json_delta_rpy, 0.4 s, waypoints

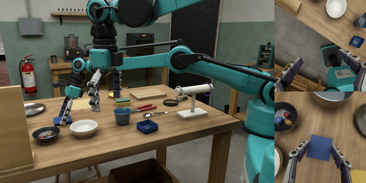R 867 -8 900, 29 29 -91, 71 -70 0, 74. L 525 178 1078, 0 0 -100, 0 -100 0, 116. Camera 236 688 1295, 34 -89 -29, -93 -36 0

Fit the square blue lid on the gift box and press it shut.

{"right": {"position": {"x": 0.0, "y": -0.4, "z": 13.0}, "grip": 0.52}, "left": {"position": {"x": 0.0, "y": -0.1, "z": 0.0}, "rotation": {"roll": 0.0, "pitch": -0.1, "yaw": 0.0}}}
